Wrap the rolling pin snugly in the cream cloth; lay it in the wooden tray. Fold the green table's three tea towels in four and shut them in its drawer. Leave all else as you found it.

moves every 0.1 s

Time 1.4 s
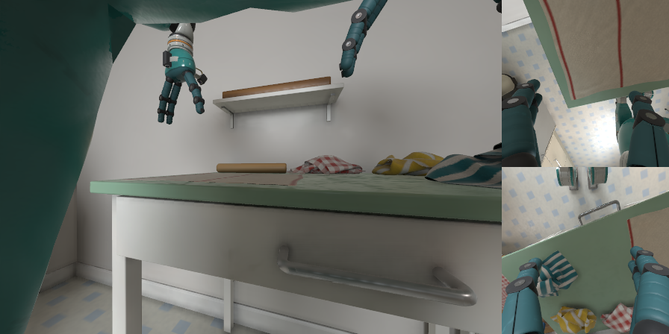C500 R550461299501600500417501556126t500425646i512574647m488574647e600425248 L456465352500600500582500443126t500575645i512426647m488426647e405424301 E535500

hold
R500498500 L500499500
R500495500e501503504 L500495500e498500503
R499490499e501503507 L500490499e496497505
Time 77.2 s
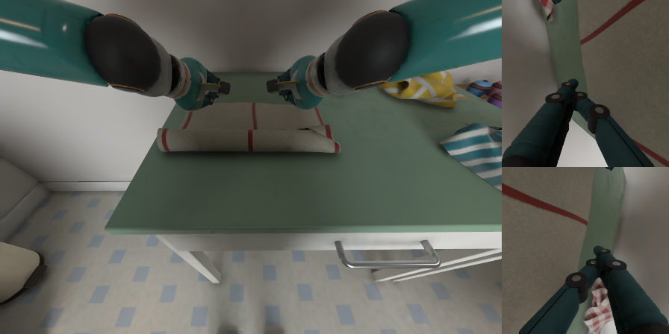C549 R518546350473558577481419555000t500523642i512521657m488518656e596481279 L477547349523559578483581444000t500479642i512481657m488478658e401485273 E500549

R500491479501500501500t500511493m500495500e510498495 L500490479502500499500t500488490i500504500
R501497472503500501500e512506492 L500496473503500499500t500486488i500506499
R501498469504500501500 L500498470504500498500i500507499m500507498
R501497470504500501500t500508495i500492499m500493500 L500497469504500498500t500490492
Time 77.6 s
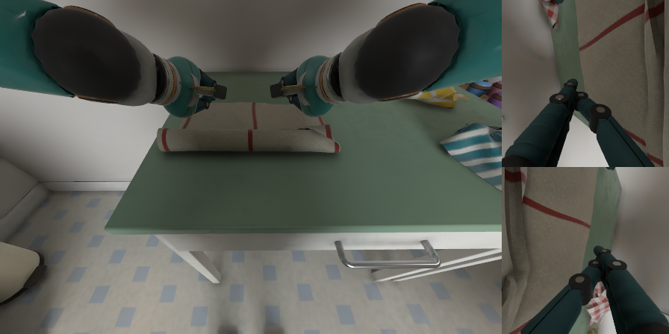C549 R518543339472555579482417552000t500523642i512521657m488520657e601482276 L477543338524555580484583447000t500479642i512480657m488479658e396487269 E500549

R501498470504500501500t500508494m500493500 L499498469504500499500t500488491e490508489
R501498469504500501500 L499498470504500499500t500487491e492508489
R501499469504500501500t500509494i500493499 L500499469504500499500t500484488e492511488
R501500471504500501500t500511493m500492498 L500499471504500499500t500488491e494511489
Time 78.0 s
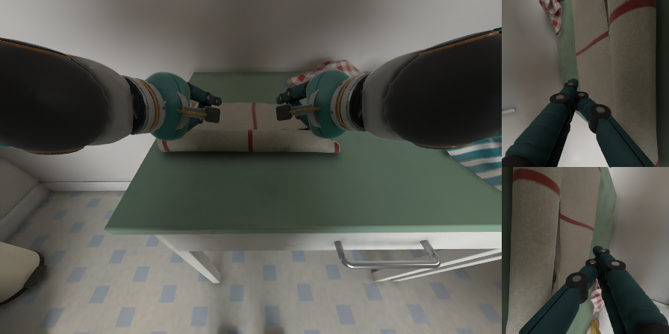C549 R519542327472551581483414548000t500522643i512520657m488521658e606487271 L477542326525551583485586451000t500480643i512481657m488480657e392491264 E500549

R500504479t500512492m500493498 L500504479502500499500t500487490
R500508489t500511492m500493497 L500508489t500485488
R500511494t500510494m500492497 L500511493
R500511494t500510493 L500511494
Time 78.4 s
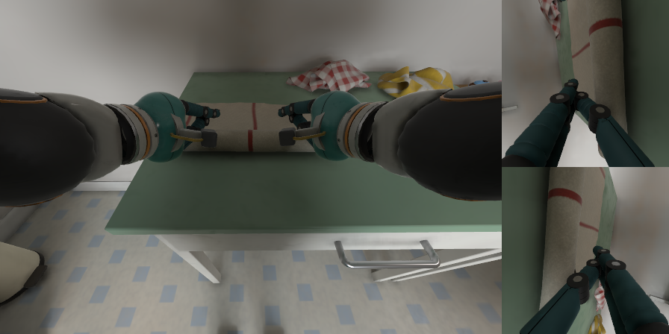C549 R519545319471548583484412545000t500522643i512520657m488518657e606491268 L477545318525548584486588454000t500480642i512481657m488479657e392495261 E500549

R499506496t500511493m500494498 L500507496t500484488
Rt500510494m500495499
hold
Rm500495500 Lt500488492i500506498
R500501500t500509493 Lt500486491i500506498
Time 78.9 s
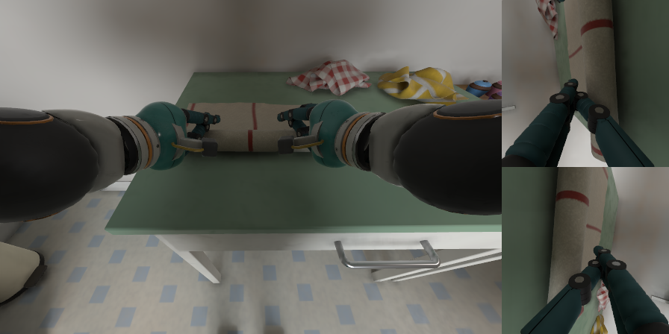C549 R519546318471548583484412545000t500523642i512521657m488519656e606493268 L477547317525548584486588454000t500480643i512481657m488479657e392497260 E500549

R500504500m500494500e499499502 L500503500i500506498
R500506500t500509492m500492499 L500506500t500485490i500506497
R500504500t500511490m500494500 L500505500t500486491
Li500507497m500508499
